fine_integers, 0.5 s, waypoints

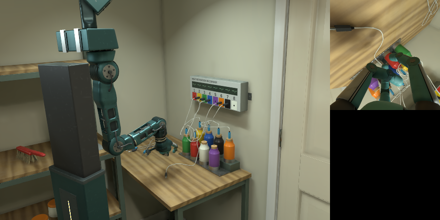R 462 -53 120, 71 15 -69, 66 19 73, 30, tips 0 29 106, 18 10 152, -17 10 153. Base. Camera -727 -948 755, 77 59 -25, 60 -80 -5
46204,-5285,11994,15204,19683,8137,2970,0,2915,10599,1755,1013,15238,-1735,1002,15281,0,0,0

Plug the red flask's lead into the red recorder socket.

40745,-5552,4082,12629,24413,7891,2954,0,2909,10600,1816,1075,15192,-1720,1009,15285,16,0,0
